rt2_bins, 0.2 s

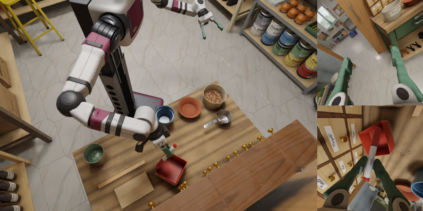R 399 -501 1055, 50 -22 -84, -48 74 -48, 15. L 477 308 993, 63 -71 -31, -78 -55 -31, 100. Camera 420 -699 1831, -13 45 -88, 96 28 -1

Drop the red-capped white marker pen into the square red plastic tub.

0 145 120 137 154 116 99 255 128 128 128 128 128 128 0
